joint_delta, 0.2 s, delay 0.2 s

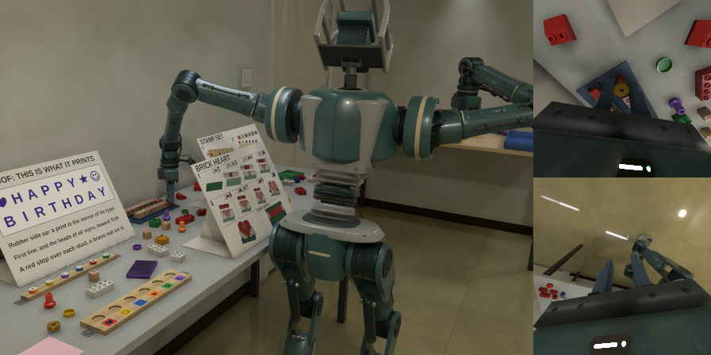R joints 121 71 -91 120 -67 108 114, 339 -301 344, 1 1 -100, -88 -48 -1, 31. L joints 52 121 -110 90 -61 40 -95, 50 669 41, -1 1 -100, -73 -68 0, 26. Torso joints 375. Base. Camera -1436 -425 633, 87 41 -27, 43 -90 2

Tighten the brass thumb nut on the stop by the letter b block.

R502499501499502502500500 L432486520488570473839514 T499
